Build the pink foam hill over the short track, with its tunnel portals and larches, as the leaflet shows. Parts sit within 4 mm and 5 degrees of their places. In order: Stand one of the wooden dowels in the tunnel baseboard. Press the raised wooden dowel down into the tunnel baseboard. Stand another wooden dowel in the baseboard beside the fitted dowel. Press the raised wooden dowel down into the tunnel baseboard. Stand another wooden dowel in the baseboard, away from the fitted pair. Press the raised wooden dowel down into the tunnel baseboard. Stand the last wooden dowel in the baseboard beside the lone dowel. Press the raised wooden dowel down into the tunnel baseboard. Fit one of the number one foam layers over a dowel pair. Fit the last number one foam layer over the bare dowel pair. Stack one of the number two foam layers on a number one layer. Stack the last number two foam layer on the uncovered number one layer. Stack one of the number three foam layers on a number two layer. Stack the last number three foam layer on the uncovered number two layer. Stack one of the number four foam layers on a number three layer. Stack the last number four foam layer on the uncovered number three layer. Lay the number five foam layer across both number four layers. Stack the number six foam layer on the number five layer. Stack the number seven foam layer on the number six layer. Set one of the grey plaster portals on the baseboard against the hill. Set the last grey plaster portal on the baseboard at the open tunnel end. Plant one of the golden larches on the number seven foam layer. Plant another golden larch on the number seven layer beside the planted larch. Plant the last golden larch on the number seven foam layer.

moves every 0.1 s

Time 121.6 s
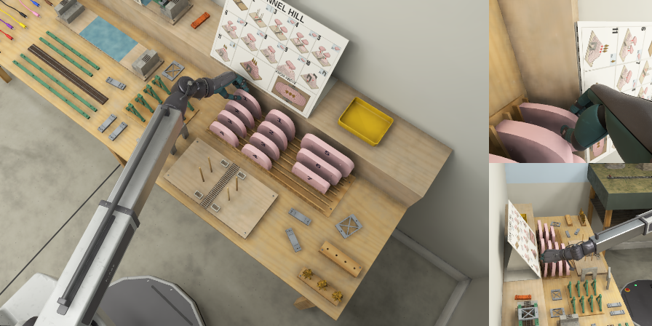C569 R493825438569570480543483589011t515533621i521560622m505559622r487558619l472558608e442787398

R501497500t501515495i500494499m500496499l500499500
R501487500
R501473499
R500456498
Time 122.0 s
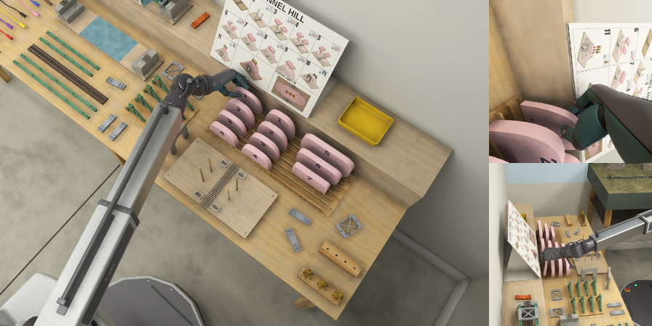C569 R493821438569570480543483589010t515534622i521560622m505559623r487558619l472557608e442782398

R497445496497499500500t501516494i500493498m500494498r501498499l500498500
R490450487489496498500
R483462479481492495500
R478480473475490494500
